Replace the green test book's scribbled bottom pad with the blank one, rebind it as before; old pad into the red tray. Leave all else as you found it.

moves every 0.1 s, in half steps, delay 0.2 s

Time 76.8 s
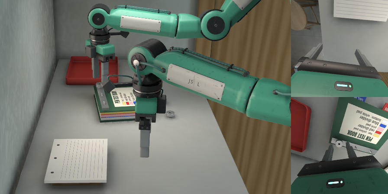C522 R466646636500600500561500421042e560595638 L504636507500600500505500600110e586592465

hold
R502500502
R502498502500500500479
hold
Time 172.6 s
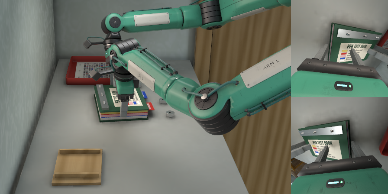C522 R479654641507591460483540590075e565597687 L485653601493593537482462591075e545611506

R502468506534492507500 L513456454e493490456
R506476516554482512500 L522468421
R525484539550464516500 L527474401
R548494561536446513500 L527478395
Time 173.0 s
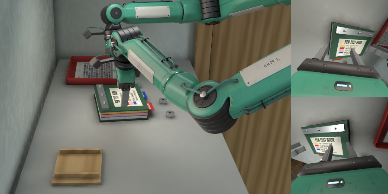C522 R479647642506594467481533592045e564593689 L486644598493592537483462591075e543609500

R564504578518434507500 L529480399
R568510578506430502500 L527482407
R564524570500428500500e560484554 L520486425
R554534556500430500500e549486540 L514490446
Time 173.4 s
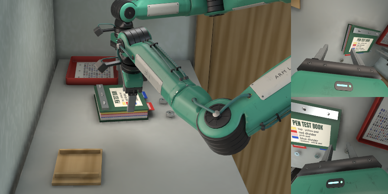C522 R487645654500600500444500583045e570588698 L492638575492592537483462591075e547611480

R531542531500444498500 L509496470
R512540508500462498500
R502524500500480500500
R500506498 L500498498
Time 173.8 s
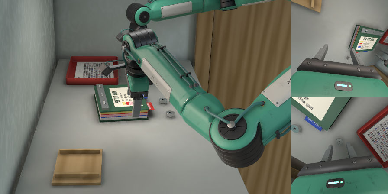C522 R498653667500600500411500546045e581585707 L495636563492592537483462591075e551611470

hold
hold
hold
R502498498
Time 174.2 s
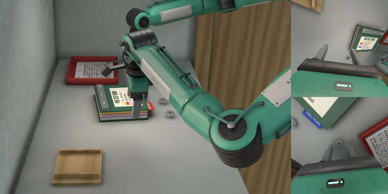C522 R498656667500600499407500538045e582586707 L495636563493593537483462591075e551611470

R502498496
L500500496
R502496496
hold
hold
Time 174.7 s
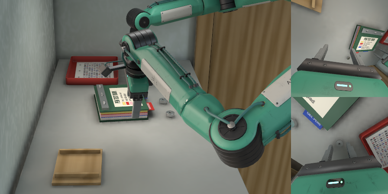C522 R498656667500600499408500538045e582586707 L495636563493593537483462591075e551611470

hold
R504514500
R504532502
R504534500
R502528498
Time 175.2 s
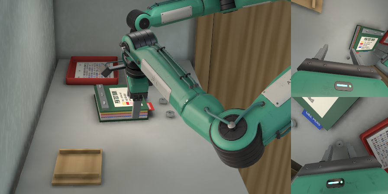C522 R498659667500600499408501538045e582587706 L495636562493593537483462591075e551611470

R502516500
hold
hold
R502496498500500500477
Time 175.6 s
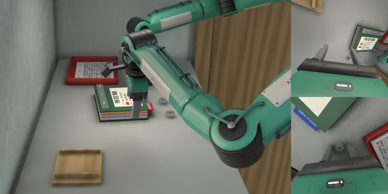C522 R498664667500600499408501538045e582589705 L495636562493593537483462591075e551611470

hold
hold
hold
hold
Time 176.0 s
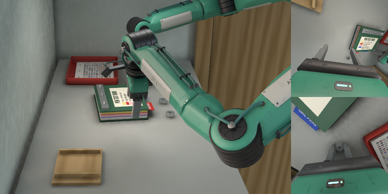C522 R499664667500600499408501538026e582589705 L495636562493593537483462591075e551611470

R502496498502500500493
R502496498502500500504
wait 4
R502474498500494500500
R502448498500482502500
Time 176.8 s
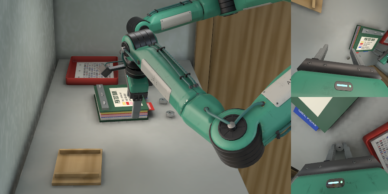C522 R498664667500600500408500538026e581589705 L495636562493593537483462591075e551611470

R500424498500450502500
R496416492500420500500
R477434473502404500500
R455460453502400500500e441486466
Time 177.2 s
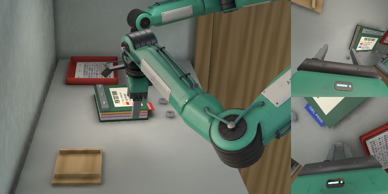C522 R498654667499600500402499520026e582586707 L495636563493593537483462591075e551611470

R438482436502400500500e427494450
R430492430502400500500e422498438
R430496428500400500500
R430494430500400502500
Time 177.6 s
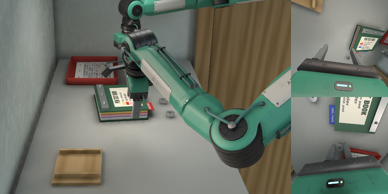C522 R489645658500600500414500449026e572582702 L495636562493593537483462591075e551611470

R430494430500398502500
R436498434500404502500
R453508451500420502500
R477520475500442502500
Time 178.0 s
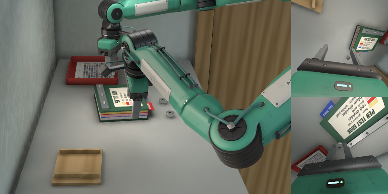C522 R473644643500600500473500404026e556581686 L495636562493593537483462591075e551611470

R494514492500468502500
hold
hold
hold
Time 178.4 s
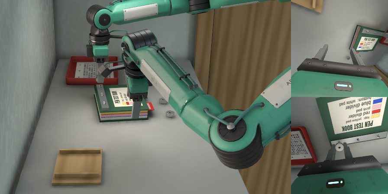C522 R466647636500600500518500402026e550582677 L495636562493592537483462591075e551611470

R502506500 L502498498
R502514502
R502516500
R502512498
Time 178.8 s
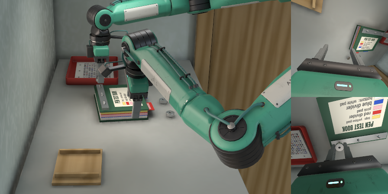C522 R466648636500600500519500402026e550582677 L495636562493592537483462591075e551611469

R502506498
hold
hold
R504500500500548500507e492500492
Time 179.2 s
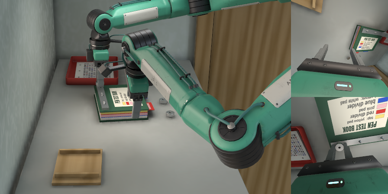C522 R466651636500600500519500402026e550584677 L495636562493592537483462591075e551611469

R504502500500596500500
R502500500500612500500
R502498498500614500500
R502498498500614500500e496508490
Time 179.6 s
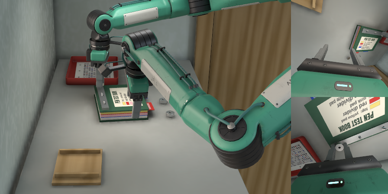C522 R466652636500600500484500401027e551584677 L495636562493592537483462591075e551611469

R502498500498614500500
R502498500498612500500
R502498500500614500500
R502498500500614500500
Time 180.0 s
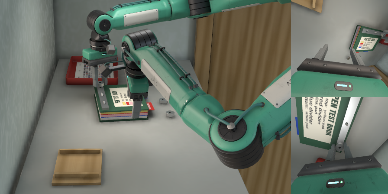C522 R466652636500600500415500448027e551586676 L495636562493593537483462591075e551612469

R504498500500614500500e498508490
R504498500500614500500
R504498500498614498500
R504498500498614500500
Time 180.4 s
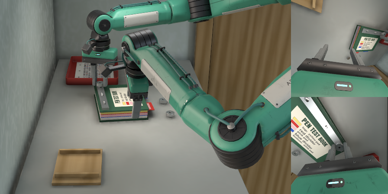C522 R466652636500600500405500531027e552589675 L495636562493592537483462591075e551611469

R504500500500614500500
R504500500500614498500e496510486
R504500498500614498500
R504500498500614500500
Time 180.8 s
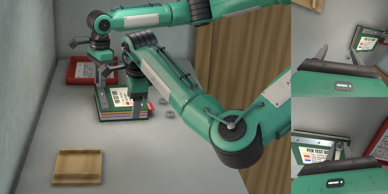C522 R466652636500600500462500592027e552592674 L495636562493592537483462591075e551611469

R504500498498614500500
R504500498498614500500e498514486
R504500498500614500500
R504500498500614500500
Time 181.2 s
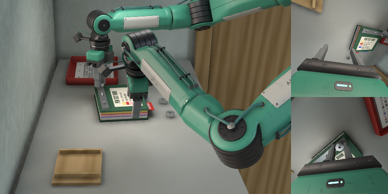C522 R466652636500600500545500589027e553595672 L495636562493592537483462591075e551611469

R504500498498614500500
R504500498498614500500e498514484
R504500498500614500500
R504500498500614500500
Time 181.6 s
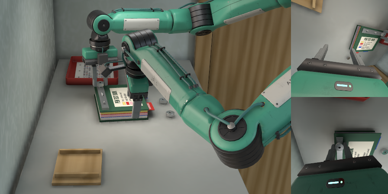C522 R466652636500600500597500524027e554599670 L495636562493592537483462591075e551611469

R504500498500598500510
R504500498500516500508
R502498498500428500500e492482506
R502496500500388500500
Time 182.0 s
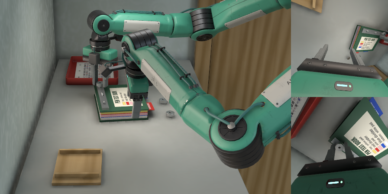C522 R466652636500600500584500446037e555603667 L495636562493592537483462591075e551611469

R502496500500382500500
R502498498500380500500
R500496500500380500500e492476508
R500496500500382500500
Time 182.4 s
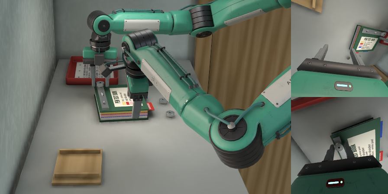C522 R467652636500600500599500511035e554600670 L495636562493592537483462591075e551611469

R502496500500382500500
R502498498500382500500
R504498498500380500500
R504498500500380500500e492480504
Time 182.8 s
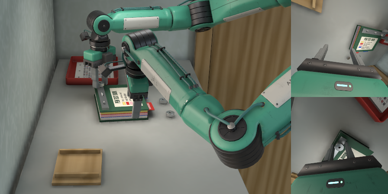C522 R466652636500600500563500578035e553596672 L495636562493592537483462591075e551611469

R502496500500382500500
R502496500500382500500
R502498498500382500500
R500496498500382502500
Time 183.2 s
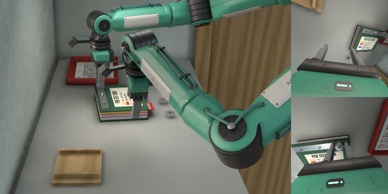C522 R467652636500600500477500597035e552592674 L495636562493592537483462591075e551611469

R502498498500382502500e492482500
R504498498500382500500
R502496500502382500500
R502498500502380500500
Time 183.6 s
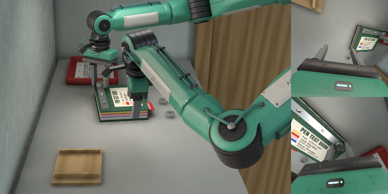C522 R466652636500600500410500543035e552589675 L495636562493592537483462591075e551611469

R502498500500380500500
R502498500500382500500e496486500
R502496498500382502500
R502496498500382502500
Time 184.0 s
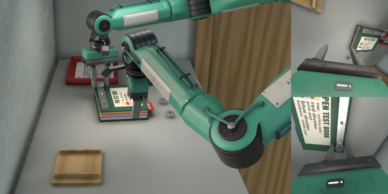C522 R466652636500600500416500446035e551587675 L495636562493592537483462591075e551611469

R502498498500388500500
R502496498500430500500
R502496498500476500500
hold
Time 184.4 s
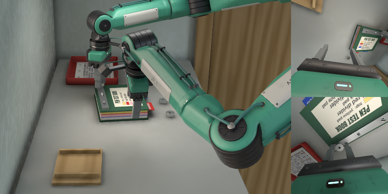C522 R466652636500600500487500401035e550584676 L495636562493592537483462591075e551611469

hold
R502498500500550500490
R502498500500600500500e496504492
R502498498500618500500
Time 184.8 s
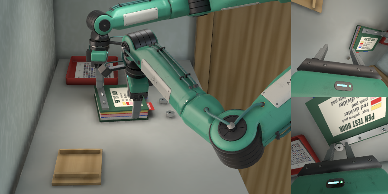C522 R466652636500600500498500400035e550584676 L495636562493592537483462591075e551611469

R502498498500620500495
R502498498500620500500
R504498498500620500500
R504498498500618500500e496508490
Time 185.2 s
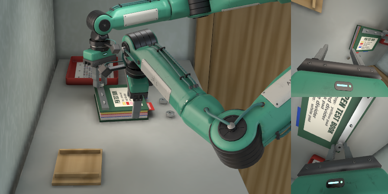C522 R466652636500600500434500425027e551586676 L495636562493592537483462591075e551611469

R502498498500618500500
R502498498498618500500
R502498498498618500500
R502498498500618500500
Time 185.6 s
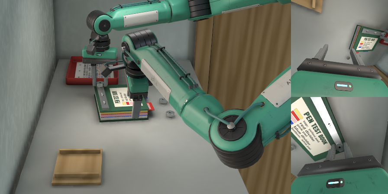C522 R466652636500600501401500517027e551588675 L495636562493592537483462591075e551611469

R504500498500620500500e498510490
R502500498500620500500
R502500498498618500500
R502500498498618500500
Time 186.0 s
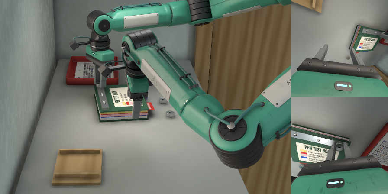C522 R466652636500600500442500582027e552591674 L495636562493592537483462591075e551611469

R504500500500620500500
R504500500500620500500e500512488
R504500500498618500500
R504500500498618500500
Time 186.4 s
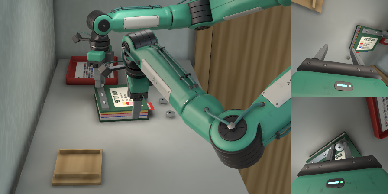C522 R466652636500600500539500592027e553595672 L495636562493592537483462591075e551611469

R504500500500618500500
R504500500500620500500e498516484
R504500500500620500500
R504500500500618500500
